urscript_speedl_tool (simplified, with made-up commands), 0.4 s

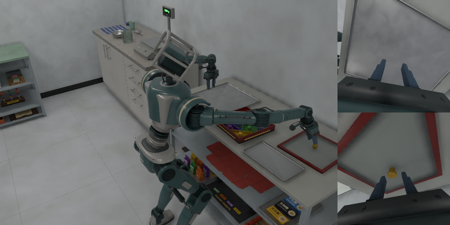R 760 1049 1371, 39 92 3, -20 6 98, 42. L 260 986 1961, 1 100 0, 75 -1 66, 43. Base. Camera 1118, -2 52 85, 100 5 0

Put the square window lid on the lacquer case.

right: speedl(in_tool([-0.015, -0.029, 0.024, -0.01, -0.06, 0.16]), a=5)
right: rq_move(157)
left: speedl(in_tool([0.000, 0.000, 0.000, 0.00, 0.00, 0.00]), a=5)
left: rq_move(156)
set_base([0.000, 0.000, 0.000])
